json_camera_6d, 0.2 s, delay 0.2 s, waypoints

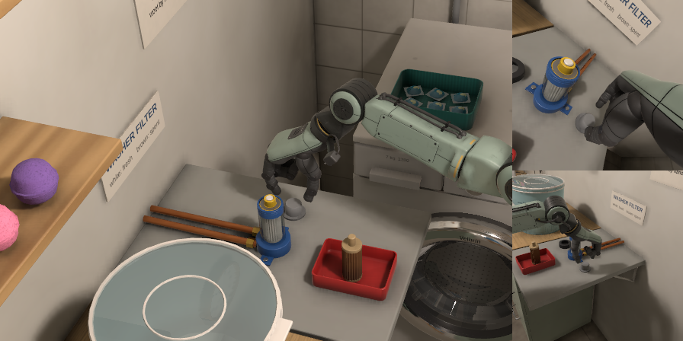R 71 41 1702, 8 76 65, -93 -18 33, 29, tips 20 22 148, 19 89 150, 8 52 89, -13 48 79. Base. Camera 1198, -8 -76 -65
{"arm": {"position": [0.071, 0.041, 1.702], "rotation": [-0.367, 0.624, -0.690, -0.927, -0.183, 0.327], "gripper": 0.029, "thumb": [0.020, 0.022, 0.148], "index": [0.019, 0.089, 0.150], "middle": [0.008, 0.052, 0.089], "ring": [-0.013, 0.048, 0.079]}, "base": [0.000, 0.000, 0.000]}

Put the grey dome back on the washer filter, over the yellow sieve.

{"arm": {"position": [0.072, 0.044, 1.705], "rotation": [-0.367, 0.625, -0.689, -0.927, -0.184, 0.327], "gripper": 0.030, "thumb": [0.019, 0.022, 0.149], "index": [0.019, 0.089, 0.150], "middle": [0.008, 0.052, 0.089], "ring": [-0.013, 0.049, 0.078]}, "base": [0.000, 0.000, 0.000]}
